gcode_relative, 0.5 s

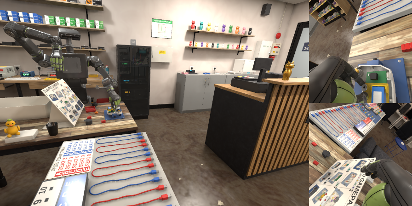R 424 -44 1106, 0 0 -100, 100 0 0, 96, tips 15 -12 123, 21 106 124, 4 106 125, -13 107 122, -28 104 102. L 595 311 805, -1 0 -100, -89 -46 1, 4, tips 13 -33 123, 16 -62 124, 6 -44 70, -10 -40 62, -21 -39 56. Base. Camera 1747 138 1244, -86 40 -32, 41 91 4

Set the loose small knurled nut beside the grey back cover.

T1 G91 G1 X-0.2 Y0.4 Z0.1
T2 G91 G1 X3.4 Y-2.9 Z-0.6 A-0.2 B0.0 C-42.8 S2.2
T2 M100 (thumb) 0.2 -2.5 0.6
T2 M100 (index) -0.5 1.7 0.9
T2 M100 (middle) 0.1 0.0 2.9
T2 M100 (ring) 0.1 0.2 3.8
T2 M100 (little) -0.3 0.0 1.8
